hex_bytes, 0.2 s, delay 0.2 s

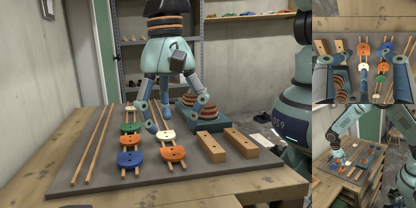R 17 136 353, 0 100 0, -92 0 40, 62, tips 0 -39 147, 34 20 147, -34 20 147. Base. Camera 229, -2 28 96, 100 7 0

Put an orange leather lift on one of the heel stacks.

7F87F592B800800800AE68007F88077FC7FF8028007F8801800800800
